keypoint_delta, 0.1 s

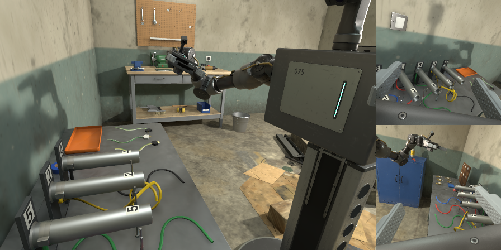R 5 78 775, 28 7 -96, -87 -40 -28, 110. L 182 47 161, -92 7 38, 38 -8 92, 110. Base. Camera 442, 2 36 93, 100 -4 0

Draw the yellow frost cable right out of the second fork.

R504511484474498487499517506 L500500500 B500500500
